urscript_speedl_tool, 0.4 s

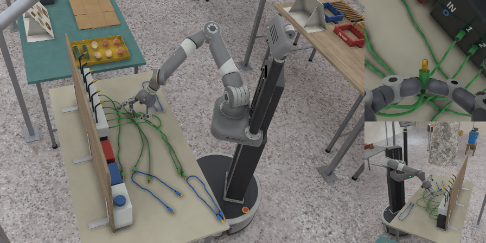R -131 1514 1430, -46 85 -26, -83 -31 46, 6, tips 0 -18 157, 30 94 177, 0 12 160, -30 95 176. Base. Camera 2454, 7 73 68, 100 -9 0

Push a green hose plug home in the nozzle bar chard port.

speedl(in_tool([-0.106, 0.205, -0.037, -0.30, -0.09, 0.43]), a=5)
rq_move(255)
set_thumb([0.000, 0.006, 0.000])
set_index([0.000, 0.000, 0.000])
set_middle([0.000, -0.005, 0.000])
set_ring([0.000, 0.000, 0.000])
set_base([0.000, 0.000, 0.000])
